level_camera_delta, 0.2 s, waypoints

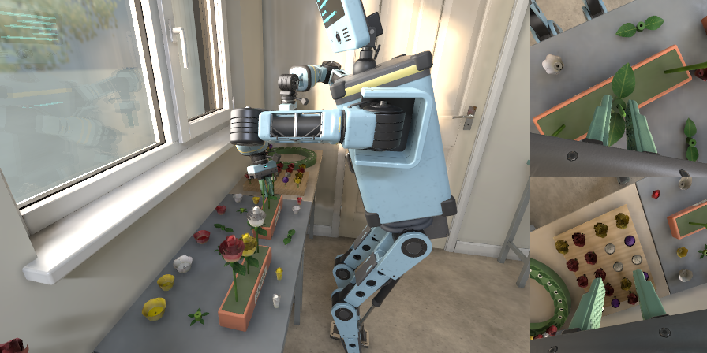R 101 281 1225, 1 100 1, -41 1 -91, 36. L -1 468 946, 20 94 -27, -79 0 -61, 18. Base. Camera 590, -1 39 92, 100 3 0

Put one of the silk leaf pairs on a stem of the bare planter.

R500500500 L500499500500498500512 B500500500
